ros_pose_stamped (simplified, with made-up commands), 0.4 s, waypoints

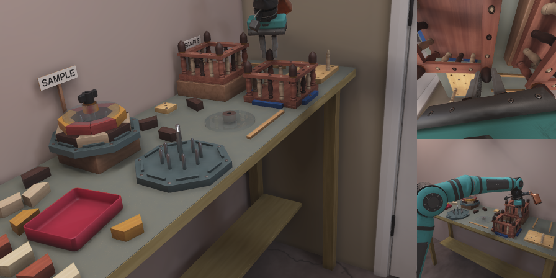R 864 -58 970, 13 -20 -97, 83 56 0, 22. Camera -127 950 1324, 73 -54 -41, -63 -77 -9
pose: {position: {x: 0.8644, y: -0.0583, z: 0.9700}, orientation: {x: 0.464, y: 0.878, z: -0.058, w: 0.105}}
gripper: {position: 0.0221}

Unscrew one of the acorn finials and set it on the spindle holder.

pose: {position: {x: 0.8634, y: -0.0600, z: 0.9717}, orientation: {x: 0.040, y: 0.992, z: -0.003, w: 0.120}}
gripper: {position: 0.0000}
